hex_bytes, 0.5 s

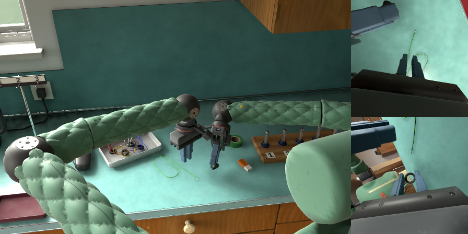R 120 841 949, -25 51 -83, 16 86 48, 28. L 25 826 968, 0 100 0, -75 0 -66, 13. Camera 889, -1 56 83, 100 2 0

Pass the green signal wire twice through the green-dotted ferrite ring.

8048047FF800800800FF675280FA3281580C75DE1B
